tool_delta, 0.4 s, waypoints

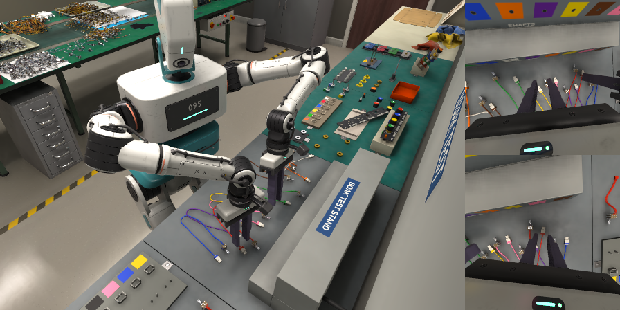R 39 770 528, 3 100 -4, -81 0 -59, 25. L 148 738 656, 2 96 -27, -57 -21 -79, 27. Base. Camera 820, 1 65 76, 100 -2 0

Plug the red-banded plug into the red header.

R501499536 L500500500 B500500500
